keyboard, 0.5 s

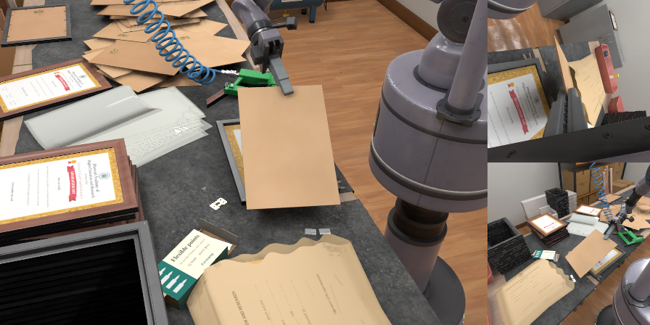R 112 614 1061, 33 44 -83, 3 -89 -46, 2. Camera 802, 1 62 79, 100 -2 0

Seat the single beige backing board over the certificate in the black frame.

> a24 f1 w74 i3 q7 x2
